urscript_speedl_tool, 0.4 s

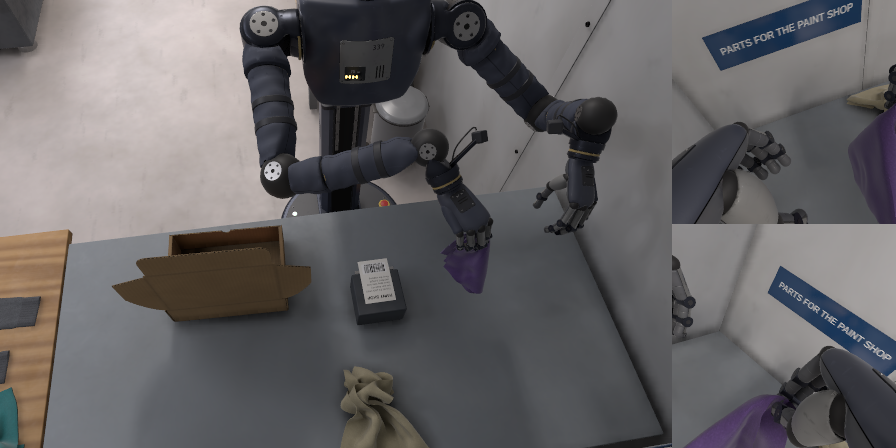R 311 872 465, 30 94 -16, 44 -28 -85, 0, tips 18 47 121, 18 60 127, 3 51 124, -12 47 122, -28 50 109. L 470 883 528, -35 93 -12, -22 4 98, 47, tips 15 -16 124, 21 -78 125, 4 -78 125, -13 -78 121, -28 -80 109. Base. Camera 1196, 2 87 49, 100 -3 0

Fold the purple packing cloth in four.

speedl(in_tool([-0.008, 0.013, -0.003, -0.02, -0.03, 0.10]), a=5) # right
rq_move(255) # right
set_thumb([0.000, 0.000, 0.000]) # right
set_index([0.000, 0.000, 0.000]) # right
set_middle([0.000, 0.000, 0.000]) # right
set_ring([0.000, 0.000, 0.000]) # right
set_little([0.000, 0.000, 0.000]) # right
speedl(in_tool([0.017, 0.004, 0.023, 0.19, -0.04, -0.19]), a=5) # left
rq_move(155) # left
set_thumb([0.000, -0.009, 0.000]) # left
set_index([0.000, 0.010, 0.000]) # left
set_middle([0.000, 0.012, -0.002]) # left
set_ring([0.000, 0.012, 0.000]) # left
set_little([0.000, 0.013, 0.000]) # left
set_base([0.000, 0.000, 0.000])
